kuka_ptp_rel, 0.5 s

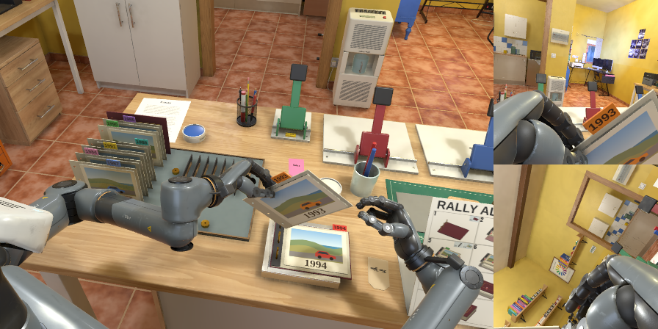R joints 36 40 10 60 135 -83 15, 634 -286 260, -33 91 26, 94 29 17, 13, tips 17 32 124, 25 62 125, 6 62 125, -13 40 67. L joints 58 35 -56 125 8 -81 120, 557 -88 282, 44 -65 -62, -90 -36 -26, 0, tips 17 -40 123, 24 -56 125, 6 -56 124, -14 -43 56. Torso joints 555. Base. Camera 12 -329 870, 66 37 -65, 50 -86 3

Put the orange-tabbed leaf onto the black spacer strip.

R: PTP_REL {A1 -6.73, A2 -1.79, A3 -0.78, A4 12.91, A5 1.14, A6 8.29, A7 2.68}
R: GRIP(12.9)
L: PTP_REL {A1 0.01, A2 -0.04, A3 -0.04, A4 -0.12, A5 0.00, A6 0.07, A7 0.00}
